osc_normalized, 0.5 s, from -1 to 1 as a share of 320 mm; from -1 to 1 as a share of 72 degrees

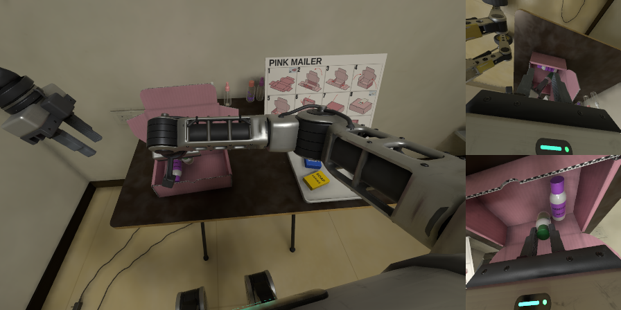R 490 55 89, 49 -3 -87, 4 100 -1, 23. L 460 242 211, -1 -34 -94, 100 -4 0, 36. Base. Head -12 50. Camera 115 -16 509, 63 -13 -77, -21 -98 0

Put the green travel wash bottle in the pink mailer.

[-0.094, 0.002, -0.093, 0.005, 0.159, 0.000, 0.64, 0.000, 0.000, 0.000, 0.000, 0.000, 0.000, 0.34, 0.000, 0.000, 0.000, 0.000, 0.000]
